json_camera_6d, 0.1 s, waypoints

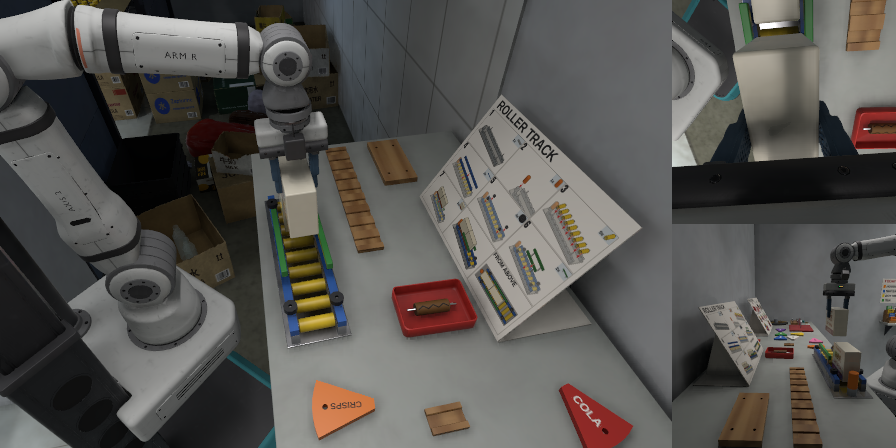R -70 -74 732, 1 72 69, 97 -16 15, 52. Base. Camera 683, -1 -72 -69
{"arm": {"position": [-0.070, -0.074, 0.732], "rotation": [-0.224, -0.670, 0.708, 0.974, -0.164, 0.153], "gripper": 0.052}, "base": [0.000, 0.000, 0.000]}

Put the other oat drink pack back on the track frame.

{"arm": {"position": [-0.073, -0.020, 0.790], "rotation": [-0.219, -0.675, 0.705, 0.976, -0.162, 0.148], "gripper": 0.042}, "base": [0.000, 0.000, 0.000]}
